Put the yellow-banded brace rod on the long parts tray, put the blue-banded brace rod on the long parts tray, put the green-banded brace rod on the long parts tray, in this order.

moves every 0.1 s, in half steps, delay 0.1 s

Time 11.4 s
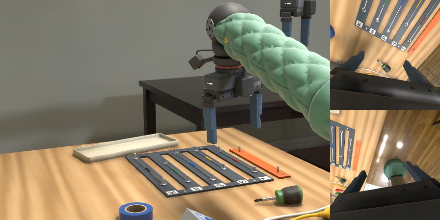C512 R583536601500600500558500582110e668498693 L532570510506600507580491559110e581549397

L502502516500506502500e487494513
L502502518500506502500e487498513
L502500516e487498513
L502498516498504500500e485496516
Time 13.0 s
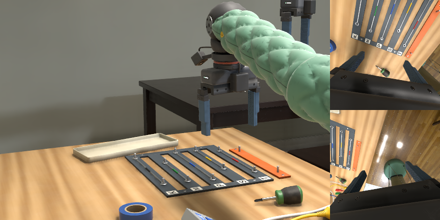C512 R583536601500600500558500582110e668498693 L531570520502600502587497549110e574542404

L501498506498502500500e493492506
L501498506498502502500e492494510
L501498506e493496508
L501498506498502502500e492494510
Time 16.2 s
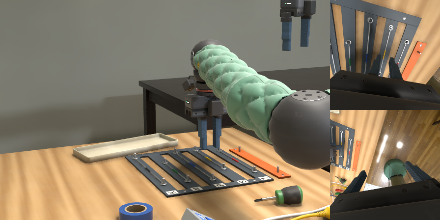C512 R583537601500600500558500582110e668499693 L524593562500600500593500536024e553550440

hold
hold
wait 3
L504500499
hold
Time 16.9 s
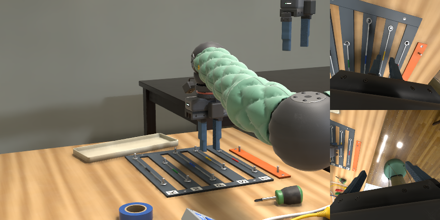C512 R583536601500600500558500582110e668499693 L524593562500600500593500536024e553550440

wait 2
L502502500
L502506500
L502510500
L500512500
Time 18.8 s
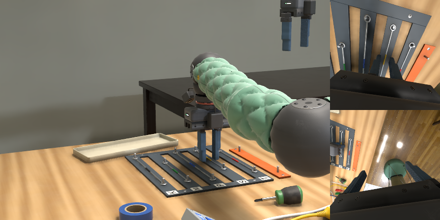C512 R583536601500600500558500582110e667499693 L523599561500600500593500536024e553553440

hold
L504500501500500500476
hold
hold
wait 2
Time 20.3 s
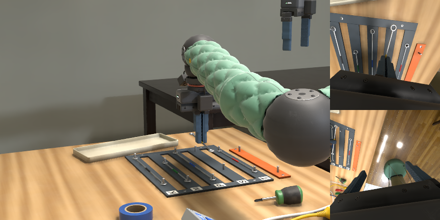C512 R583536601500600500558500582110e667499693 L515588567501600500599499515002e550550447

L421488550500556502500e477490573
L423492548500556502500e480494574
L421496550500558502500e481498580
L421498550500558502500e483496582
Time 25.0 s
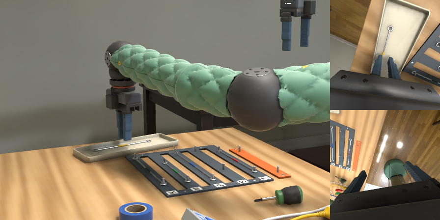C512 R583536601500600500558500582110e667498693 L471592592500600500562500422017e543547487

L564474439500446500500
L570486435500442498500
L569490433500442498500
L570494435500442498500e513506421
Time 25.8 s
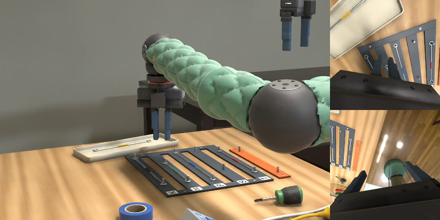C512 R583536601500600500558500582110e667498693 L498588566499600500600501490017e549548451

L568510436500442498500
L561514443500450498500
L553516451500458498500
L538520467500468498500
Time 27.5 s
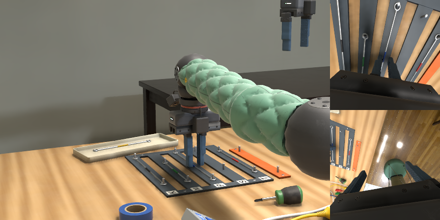C512 R583536601500600500558500582110e668498693 L514599549500600500593500536017e557551431

hold
hold
L502500500500500500482
hold
hold
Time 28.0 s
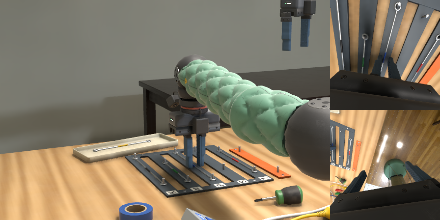C512 R583536601500600500558500582110e668498693 L513599549500600500593500537003e557551431

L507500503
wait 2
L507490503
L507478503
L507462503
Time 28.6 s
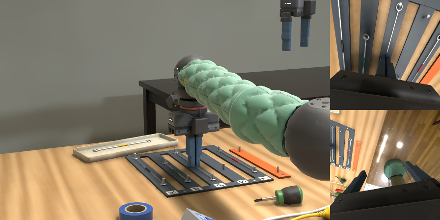C512 R583537601500600500558500582110e668498693 L513598549500600500593500536002e557550431

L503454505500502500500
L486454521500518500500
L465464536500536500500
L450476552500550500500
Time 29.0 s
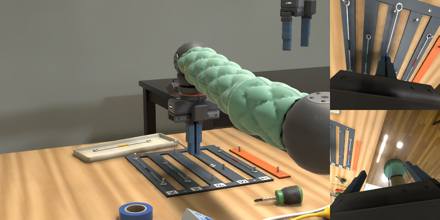C512 R584536601500600500558500582110e668498693 L511590552500600500596500528004e554549436

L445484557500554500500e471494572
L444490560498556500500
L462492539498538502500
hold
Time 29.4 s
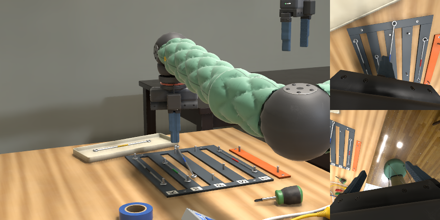C512 R583537601500600500558500582110e667499693 L501587562501600500600499495000e550548447

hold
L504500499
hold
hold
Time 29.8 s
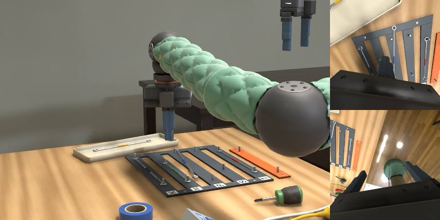C512 R583536601500600500558500582110e668498693 L499587564500600499599500488000e549548450

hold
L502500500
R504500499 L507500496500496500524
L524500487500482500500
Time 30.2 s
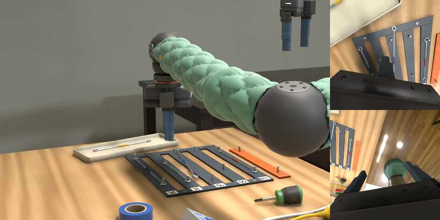C512 R583536601500600500558500582110e668499693 L499587564500600499599500489000e549548449

L539502475500468500500
L544508470500464500500
L538516475500470500500
L527522484500478500500
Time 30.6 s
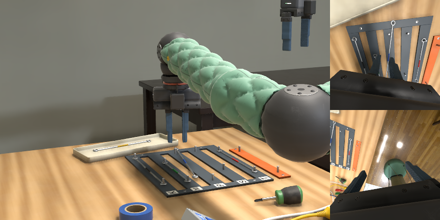C512 R583536601500600500558500582110e668499693 L506588559500600500600500509024e552549442

L516522490500488500500
L509516496
L504506499
hold
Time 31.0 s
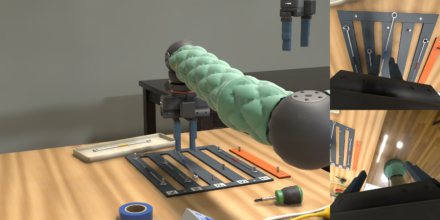C512 R583536601500600500558500582110e668499693 L509592557500600499599500517024e553550440

hold
L502500502
L502506500
L502510500
L504512499
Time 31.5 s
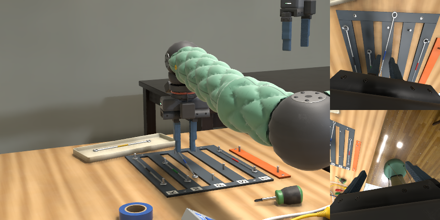C512 R583536601500600500558500582110e668499693 L508593557500600500599500517024e553550440

L504510499502498502500
L504512499
L502512500
L504512499
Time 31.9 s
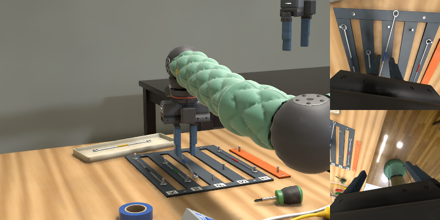C512 R583536601500600500558500582110e668499693 L509595557500600501598500518024e553551439

L504512499
L504512499
L502512500
L502512500
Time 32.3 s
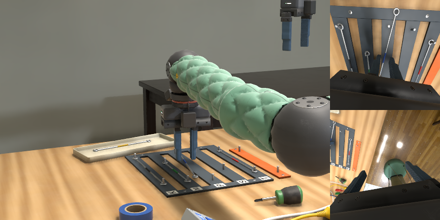C512 R583536601500600500558500582110e668499693 L509598557500600501598500518024e554552439

L502512500
L502512500
L502508502
L502500502
hold
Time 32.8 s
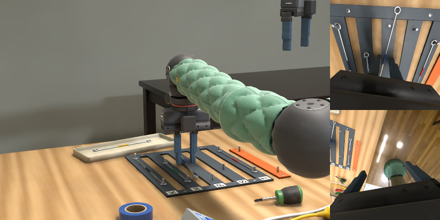C512 R584536601500600500558500582110e668499693 L509599557500600501598500518024e554553439

hold
hold
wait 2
L502500500500500500476
hold
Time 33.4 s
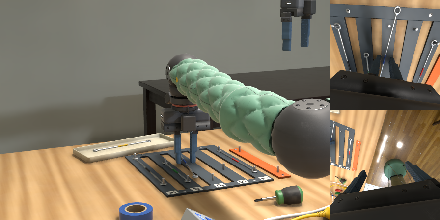C512 R583536601500600500558500582110e668499693 L509599557500600500598500518024e554553439

hold
hold
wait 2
L502490502
L504478501
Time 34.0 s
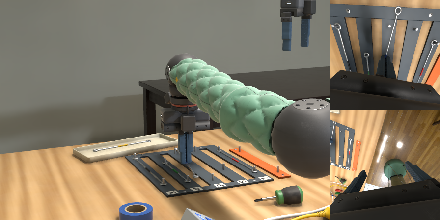C512 R583536601500600500558500582110e668499693 L509599557500600500598500518002e554553439

L504464501
L498456502500504500500
L482458518500518500500
L463464537500536500500
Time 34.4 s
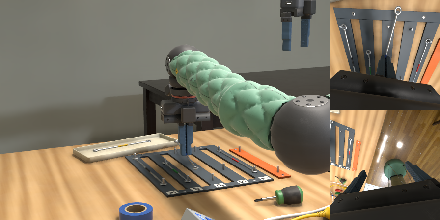C512 R583536601500600500558500582110e668499693 L508592557500600501599500516002e553551441

L450474550500548500500
L442482554498554502500
L441490556498556502500e477492579
L441494556500558502500e479488579
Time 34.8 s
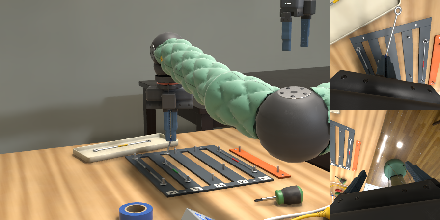C512 R583537601500600500558500582110e668499693 L497587567501600500598499481002e548549455

L441498556500558502500
L439500557500558502500
L439506559500558502500
L441510556500556502500
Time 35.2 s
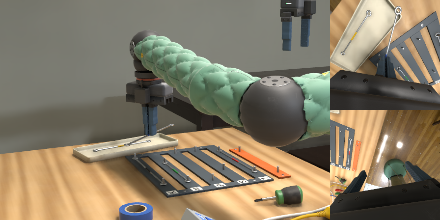C512 R583536601500600500558500582110e668499693 L484587578501600500582499443002e544548471

L448514551500550502500
L456518541500542502500
L470524529500532502500
L480528519500520502500
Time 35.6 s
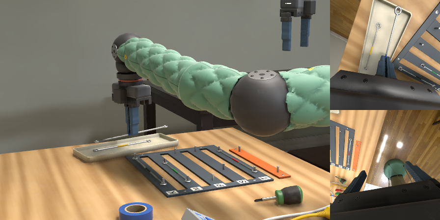C512 R583536601500600500558500582110e668498693 L473590588501600500559499419002e543548485

L492520510500510502500
hold
hold
hold
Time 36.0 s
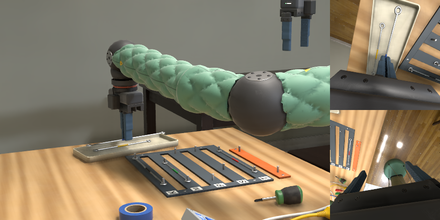C512 R583536601500600500558500582110e668498693 L471593590500600500553500415002e543549487

L500518502500498502500e501506512
L500534502e501510512
L500534502
L502518500
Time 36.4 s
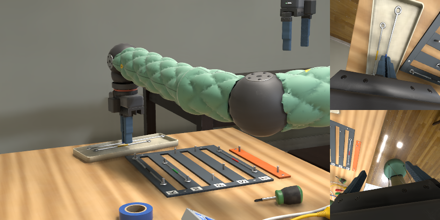C512 R583536601500600500558500582110e668498693 L471598590500600500554500416002e543550487

L502506502
hold
L502500502500498500500
hold
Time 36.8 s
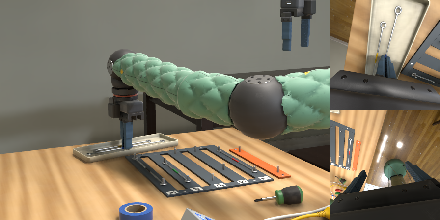C512 R583536601500600500558500582110e668498693 L471599590500600500554500416002e543551487

L504500499
L504500499500500500515
hold
hold
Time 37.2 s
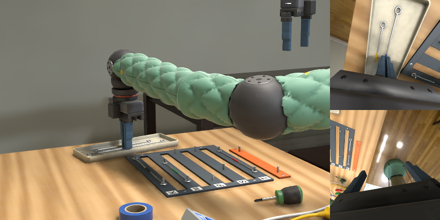C512 R583536601500600500558500582110e668498693 L471599590500600500554500416018e543551487

hold
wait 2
L502484500
L505468497500498502500
L516456480500484502500
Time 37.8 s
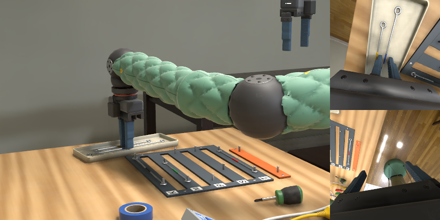C512 R583536601500600500558500582110e668498693 L471598590500600500554500416017e543550487

L529458457500468500500
L539466438500454500500
L546476430500448500500e508500425
L549484426500444498500e511496420
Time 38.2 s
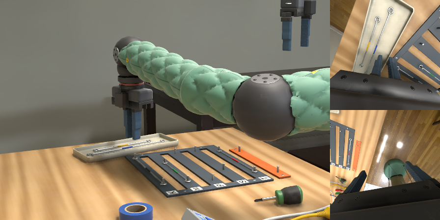C512 R583536601500600500558500582110e668498693 L478590579499600500576501435017e544548472

L547490426500442498500e514502423
L549494426500442498500e516506425
L549498428500444498500e518506426
L549498426500442498500
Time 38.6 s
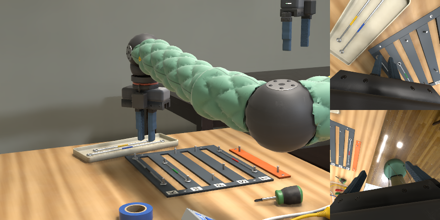C512 R583536601500600500558500582110e668499693 L487588564499600500596501471017e548548454

L547502426500442498500
L549506424500444498500
L549510426500446498500
L543512435500450498500
